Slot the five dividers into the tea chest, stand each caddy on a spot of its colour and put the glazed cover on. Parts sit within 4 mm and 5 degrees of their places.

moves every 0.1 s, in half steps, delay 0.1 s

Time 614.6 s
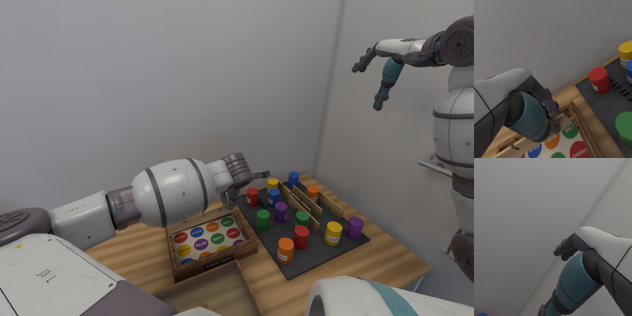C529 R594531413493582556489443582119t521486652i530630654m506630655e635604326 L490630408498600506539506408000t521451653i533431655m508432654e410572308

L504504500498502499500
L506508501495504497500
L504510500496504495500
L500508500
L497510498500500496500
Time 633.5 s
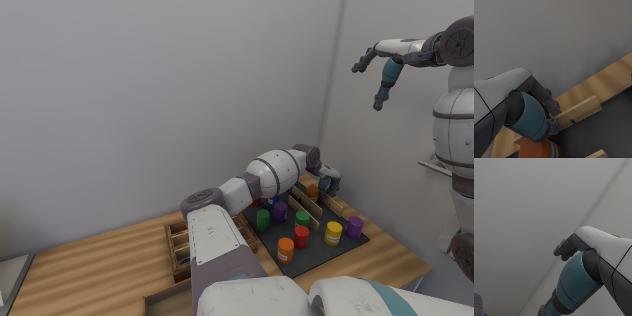C529 R594531413493582556489443582119t521486652i530630654m506630655e635604327 L592647440505600503409506459000t521451653i535432655m509431654e479598356

L498390499
L492388498e488448514
L475404491
L449430481
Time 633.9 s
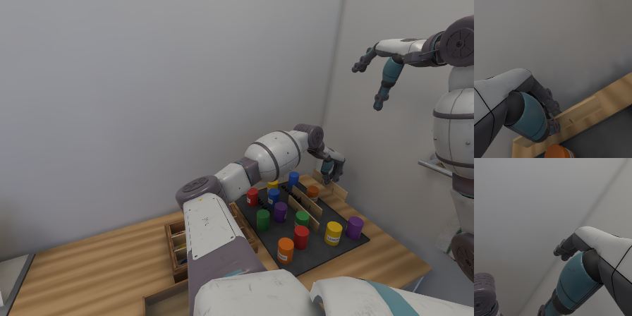C529 R594531413493582556489443581119t521486652i530630654m506630655e635604326 L591626439505600504409506459000t521451653i535432655m509431654e477590359

L422464468
L400486462
L388502458
L385506456497502501500e395490446
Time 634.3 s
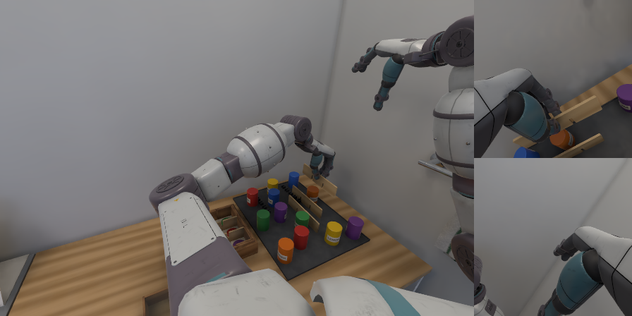C529 R594531413493582556489443581119t521486652i530630654m506630655e635604326 L575619433505600504409506459000t521451653i535432655m509431654e464586354

L385506456e399484443
L386504455e402480438
L387506455e405480433
L386506455
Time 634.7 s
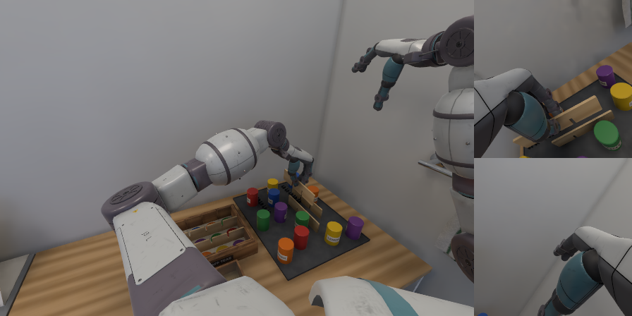C529 R594531413493582556489443581119t521486652i530630654m506630655e635604326 L553619423505600504409506460000t521451653i535432655m509431654e443584343

L385508456
L385504456
L386504457
L387504456
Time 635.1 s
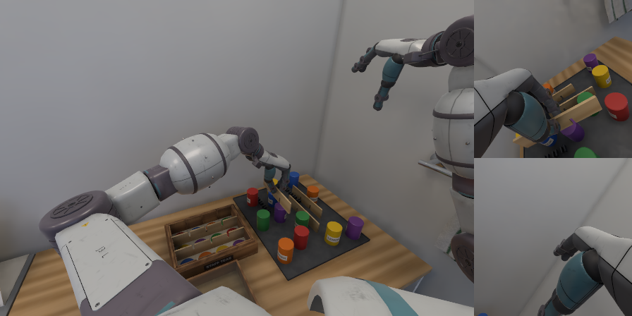C529 R594531413493582556489443581119t521486652i530630654m506630655e635604326 L530621414505600504409506460000t521451653i535432655m509431654e426578328

L387504455
L386506455497502501500
L385506456
L386506457
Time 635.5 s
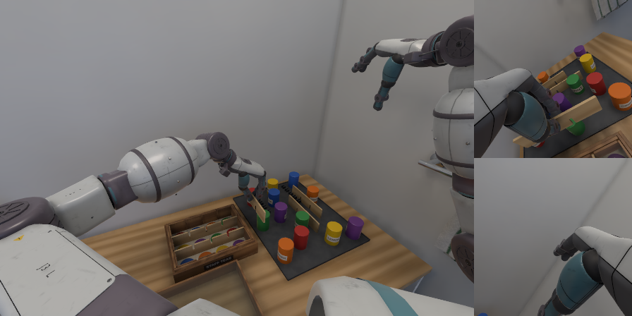C529 R594531413493582556489443581119t521486652i530630654m506630655e635604326 L505622404505600503408505460000t521451653i535432655m509431654e409566306

L386502457499500502500
L387502455
L387504456
L387504456e477432430
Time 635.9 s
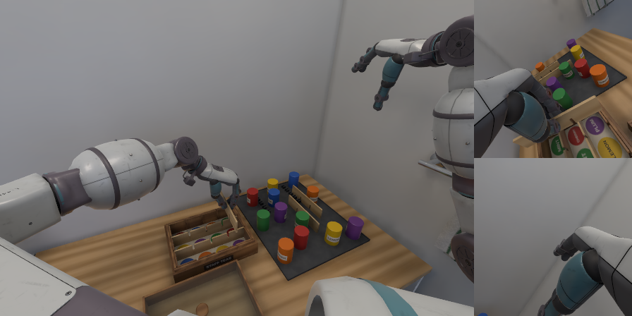C529 R594531413493582556489443581119t521486652i530630654m506630655e635604326 L486622396504600503408505460000t521451653i535432655m509431654e402554294

L389506456
L393508458
L410522464
L434542475
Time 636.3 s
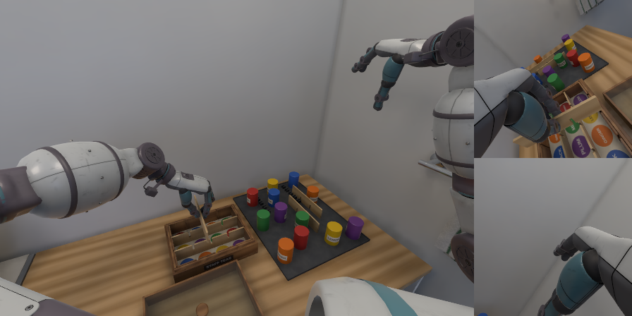C529 R594531412493582556489443581119t521486652i530630654m506630655e635604326 L464624387504600503408505460000t521451653i535432655m509431654e399541280

L462552486
L482546495
L495530497t503480493
L498514499499500502500
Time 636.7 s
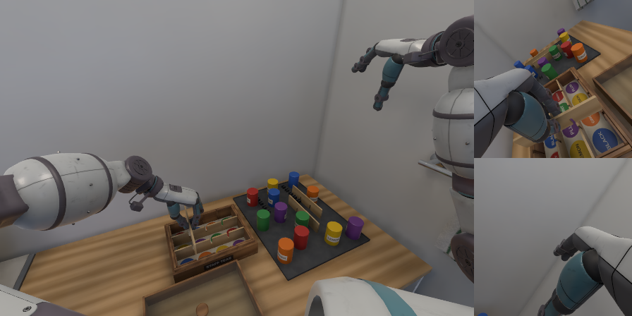C529 R594531413493582556489443582119t521486652i530630654m506630655e635604327 L457632384504600503408505460000t521451653i535432655m509431654e398539277

L500502500i497511496
hold
hold
L498502499503496499500
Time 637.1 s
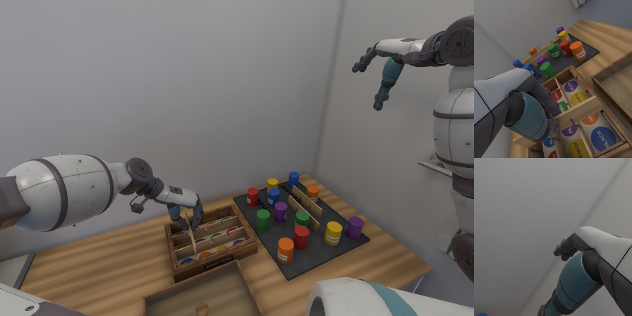C529 R594531412493582556489443581119t521486652i530630654m506630655e635604327 L457633384503600502408504460000t521451653i534432655m509431654e398539277

L496502500505492496500
L497502498506494497500
L499502497505496498500
L502510497505500503500
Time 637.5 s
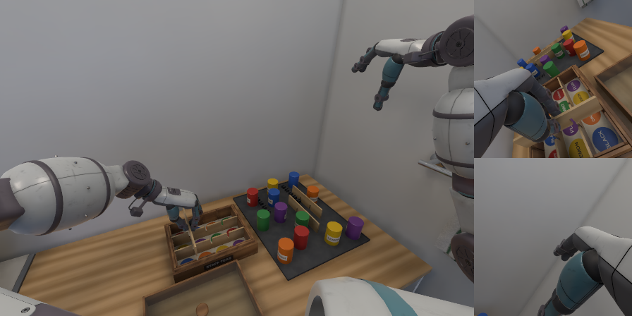C529 R594531412493582556489443581119t521486652i530630654m506630655e635604327 L456634384505600506410507457000t521451653i534432655m509431654e398537275

L501514498505500503500
L501516498
L500516500
L501514498
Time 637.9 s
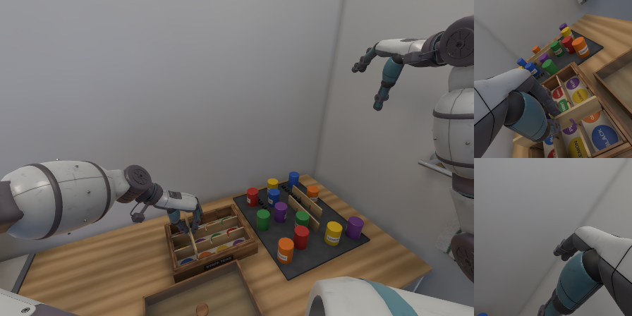C529 R594531413493582556489443582119t521486652i530630654m506630655e635604327 L457636384504600508410507457000t521451653i534432655m509431654e398537275

L501512498498500499500
L500510500495500497500
L498512503490500497500
L497510505490500497500
